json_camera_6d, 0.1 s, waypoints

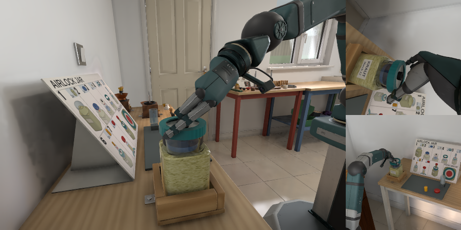R 18 15 314, -60 65 47, -40 27 -87, 72, tips 16 -13 123, 15 106 124, 6 43 74. Camera 267, -4 -96 -28
{"arm": {"position": [0.018, 0.015, 0.314], "rotation": [0.693, 0.713, -0.102, -0.404, 0.267, -0.875], "gripper": 0.072, "thumb": [0.016, -0.013, 0.123], "index": [0.015, 0.106, 0.124], "middle": [0.006, 0.043, 0.074]}}

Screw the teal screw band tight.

{"arm": {"position": [0.017, 0.015, 0.314], "rotation": [0.626, 0.780, 0.002, -0.338, 0.274, -0.901], "gripper": 0.072, "thumb": [0.015, -0.012, 0.123], "index": [0.016, 0.106, 0.124], "middle": [0.006, 0.044, 0.074]}}
